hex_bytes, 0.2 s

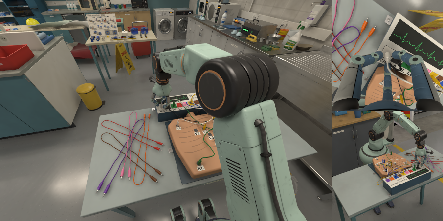R -26 471 514, -6 100 7, 97 4 23, 25, tips 0 -21 147, 18 10 147, -18 10 147. Base. Head -13 46. Camera 587, 0 72 70, 100 0 0

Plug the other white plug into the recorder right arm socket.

8067FB7AC7AB7617F7D4D8008177FF800800800800800800800800800800800
